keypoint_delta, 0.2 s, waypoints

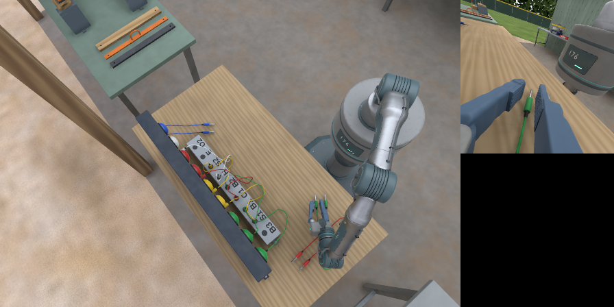R 273 1333 260, -1 36 93, 100 0 1, 23. Base. Camera 1382, -9 93 36, 100 9 0

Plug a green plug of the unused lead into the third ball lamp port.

R500518502501503499501502499 B500500500
